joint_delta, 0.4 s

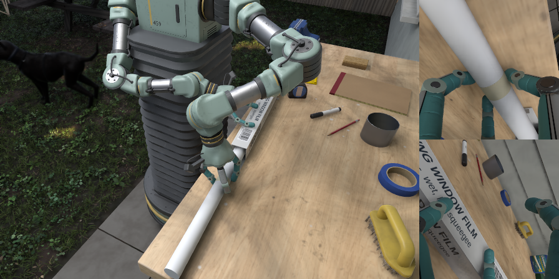R joints 46 -14 -97 96 -148 27 -118, 150 392 92, -28 93 -25, 80 37 48, 112, tips 0 -64 147, 55 32 146, -55 32 147. L joints 85 61 -104 103 -139 101 -69, 454 431 29, -1 27 -96, 10 -96 -27, 43, tips 0 33 147, 23 -15 145, -23 -16 146. Torso joints 430. Camera 972 668 693, -66 -37 -66, -49 87 1

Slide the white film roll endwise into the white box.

R499501498498498500499502t500499500i500500500m497497499 L467601532601553442515485t500486495i492507496m509509496
